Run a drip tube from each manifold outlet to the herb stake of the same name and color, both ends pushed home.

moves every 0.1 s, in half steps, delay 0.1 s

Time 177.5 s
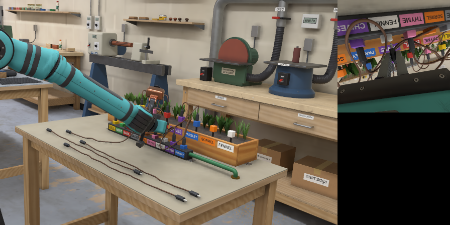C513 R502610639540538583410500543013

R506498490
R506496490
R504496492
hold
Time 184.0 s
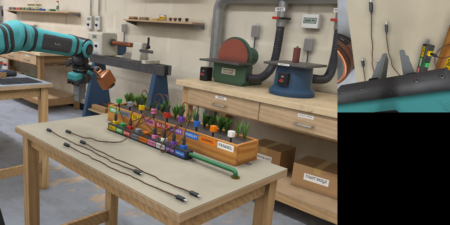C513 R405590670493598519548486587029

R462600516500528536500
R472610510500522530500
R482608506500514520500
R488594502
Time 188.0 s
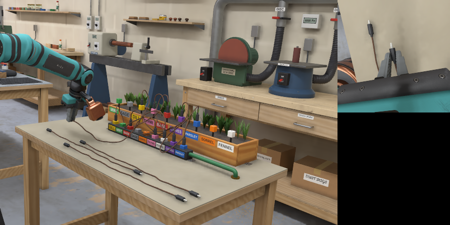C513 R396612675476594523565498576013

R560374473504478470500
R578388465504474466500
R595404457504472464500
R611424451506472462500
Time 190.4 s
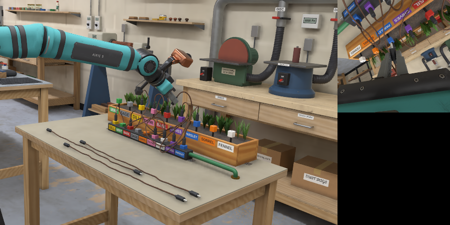C513 R514576625553565555448474581013

R627490442506474462500
R627492442506474464500
R625494444504474464500
R625498444504474464500
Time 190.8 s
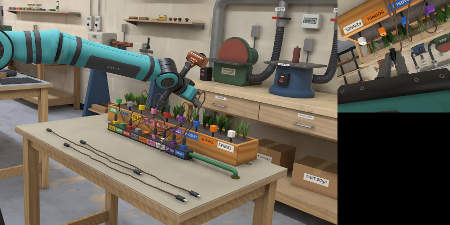C513 R535575616556552565432484572013

R621506447504476466500
R615526455504480472500
R602548469504484478500
R584562499502490484500
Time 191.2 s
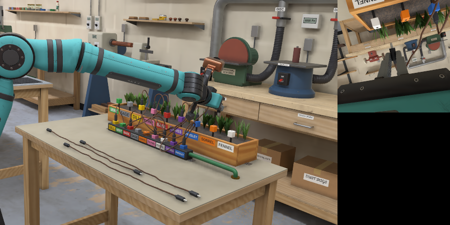C513 R555577607555541573421496562013

R566562525
R547548541500498496500
R530532540
R516518526
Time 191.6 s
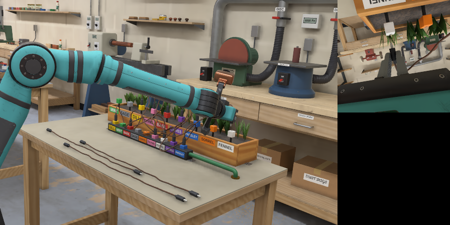C513 R567587611554538575419500559013

hold
hold
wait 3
R496496502
R494496502
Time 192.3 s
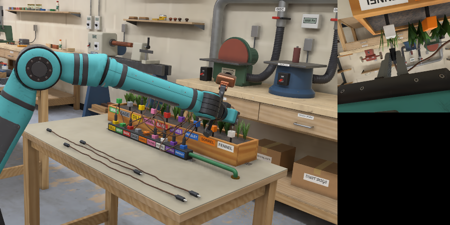C513 R568589613554538575419500559013

hold
hold
hold
R496500500
R496506500500498498500
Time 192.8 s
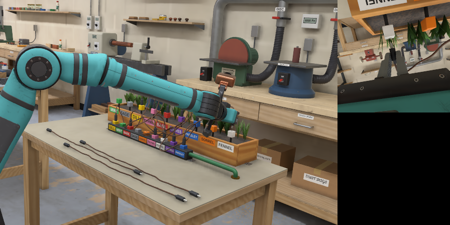C513 R568589613554538575419500559013

R496510500
R498512500
R498514500
R498516500
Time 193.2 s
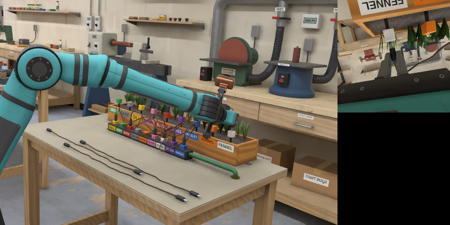C513 R568591614554538575419500558013

R498520500
R498522500
R498528500
R498528500
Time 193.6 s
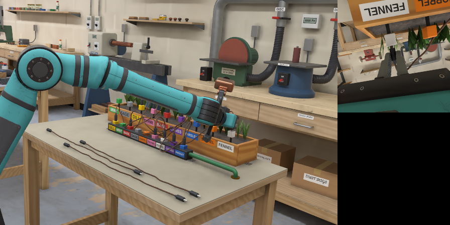C513 R568594613554537576419501558013

R498528500
R498524502
R498508502
R498500502
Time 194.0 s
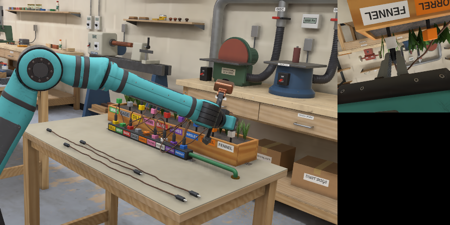C513 R568595613554536576419501558013

R498494502
R498492502
hold
R498490500
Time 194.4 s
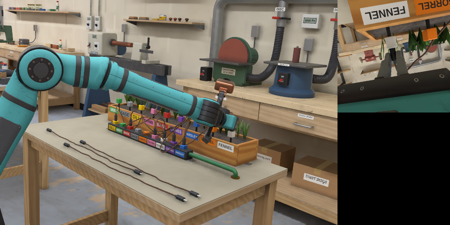C513 R568595613554538575419500558013

hold
hold
R496496500500500500500
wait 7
R498496500500500500511
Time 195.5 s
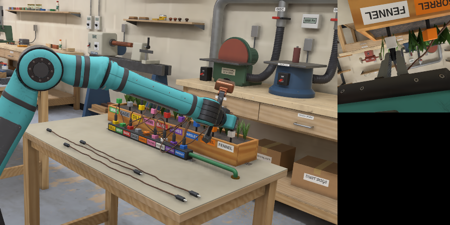C513 R568595613554538575419500558013

hold
hold
R490490488502500500500
R478480472
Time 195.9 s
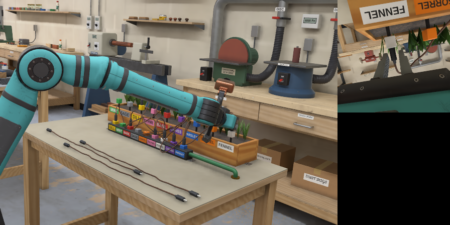C513 R568595614554538575419500558024

R459458454502502502500
R443438445500506504500
R431418453498512512500
R426404475498518522505
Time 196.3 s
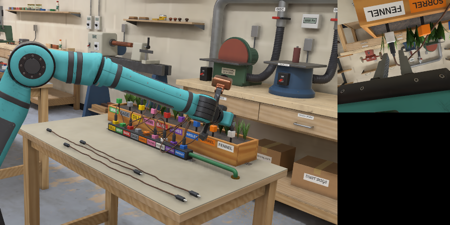C513 R563590608554538575419499559024

R418410499496522530500
R406432515496526536500
R394460521496530538500
R386482525496532538500
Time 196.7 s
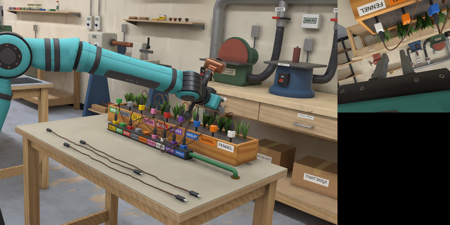C513 R550576606556548568427489567029

R382496527496532538500
R382504527496532538500
R382508527496532538500
R380508525496530540500
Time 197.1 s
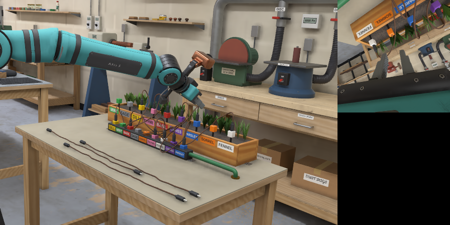C513 R532575610555561557444476579029

R380508527496530540500
R380508527496530540500
R382508527496532538500
R382508525496532538500
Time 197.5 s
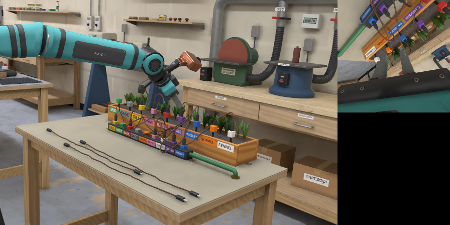C513 R512577615549573547466467588029

R382510527496530540500
R380508527496530540500
R380510527496530540500
R382508527496530540500
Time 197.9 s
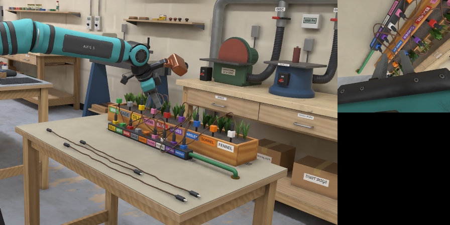C513 R493579620539584538490463592029

R382508527496530540500
R382508527498530540500
R380510527498530540500
R382514527498530540500
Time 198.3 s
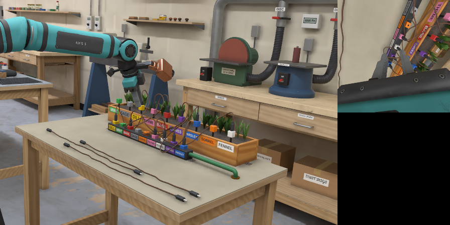C513 R474581624525592530514465593029

R382516527496530540500
R384522529496530540500
R384526527496530540500
R386534527496528540500
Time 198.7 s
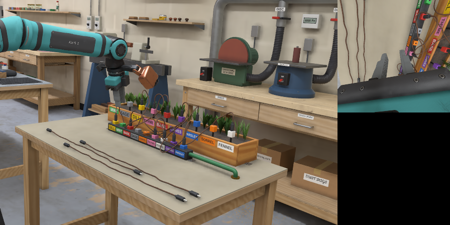C513 R455583629510596526538472588029

R390544525499528542500
R398556525499530542500
R402572523498530540500
R406584523498528538500
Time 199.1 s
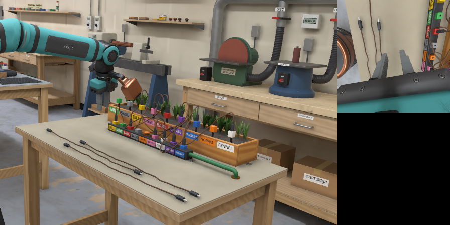C513 R437590633492597524557484581029

R418598519498524532500
R434606515498516524500
R458602509498510516500
R478590504
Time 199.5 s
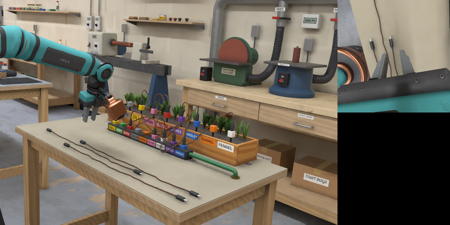C513 R423606637478594525570497571029

R490562502
R496534500
hold
hold
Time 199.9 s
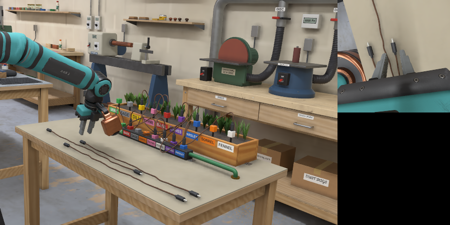C513 R420618638475593525571500570029

R500498498
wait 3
R500498498
R502498498
hold
hold
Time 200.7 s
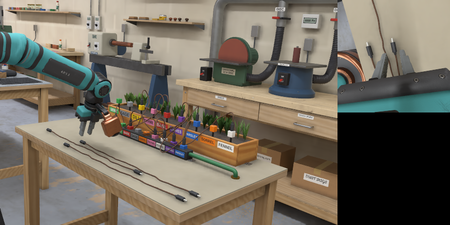C513 R420619637475593525571500570029

hold
R492514506
R484530512
R482546516
R486550512
